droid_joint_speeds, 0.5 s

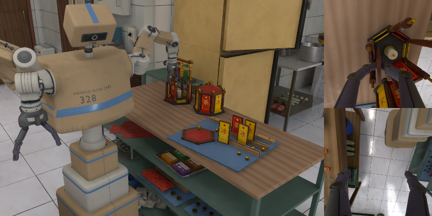R joints -9 138 21 128 -59 38 63, 288 -372 243, 0 0 -100, 0 100 0, 126, tips 0 -74 146, 0 74 147. L joints 62 140 -102 70 -61 31 -64, -162 722 133, 1 7 -100, 2 100 7, 2, tips 0 12 146, 0 -7 145. Torso joints 429. Base. Camera 1265 -712 790, -68 63 -38, 68 73 1

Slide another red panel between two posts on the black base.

[0.00, 0.00, 0.00, 0.00, 0.00, 0.00, 0.00, 0.00, 0.000, 0.000, 0.000, 0.000, 0.000, 0.000, -0.02, -0.01, -0.02, 0.00, -0.02, 0.03, -0.02, 1.00, 0.000, 0.000, 0.000, 0.000, -0.002, 0.002, 0.000, 0.000, 0.000, 0.000]
